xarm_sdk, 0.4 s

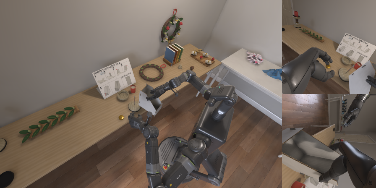R 489 -18 1079, 72 -3 -70, 4 100 0, 94, tips 15 -8 124, 24 103 125, 6 100 126, -10 42 56, -22 42 51. L 470 233 1116, 37 -70 -62, -88 -47 0, 24, tips 15 -27 124, 24 -66 126, 7 -67 126, -10 -40 66, -21 -39 59. Base. Camera 203 632 1961, 32 -54 -78, -83 -56 4
right.set_servo_cartesian([488.8, -18.1, 1079.3, -179.8, 45.9, 177.6])
right.set_gripper_position(835)
right.move_thumb(14.9, -7.6, 124.2)
right.move_index(23.5, 103.2, 125.0)
right.move_middle(5.8, 100.3, 125.8)
right.move_ring(-9.8, 42.5, 55.8)
right.move_little(-22.2, 42.0, 51.1)
left.set_servo_cartesian([469.7, 232.6, 1115.9, 179.9, -51.9, -62.1])
left.set_gripper_position(215)
left.move_thumb(14.8, -27.4, 124.3)
left.move_index(23.9, -66.5, 125.8)
left.move_middle(6.9, -66.8, 125.8)
left.move_ring(-10.3, -39.9, 66.0)
left.move_little(-21.2, -38.9, 59.4)
base.move(0.0, 0.0, 0.0)

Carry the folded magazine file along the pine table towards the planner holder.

right.set_servo_cartesian([489.3, -17.9, 1079.1, -179.8, 45.9, 177.6])
right.set_gripper_position(698)
right.move_thumb(15.0, 12.7, 127.3)
right.move_index(22.8, 90.6, 127.8)
right.move_middle(6.0, 89.8, 125.9)
right.move_ring(-10.0, 41.9, 56.1)
right.move_little(-21.9, 42.1, 51.2)
left.set_servo_cartesian([470.3, 232.6, 1115.6, 179.9, -51.9, -62.1])
left.set_gripper_position(217)
left.move_thumb(14.8, -27.2, 124.3)
left.move_index(23.3, -66.3, 125.8)
left.move_ring(-10.3, -39.8, 65.9)
left.move_little(-21.6, -38.8, 59.5)
base.move(-28.4, -129.4, 3.6)
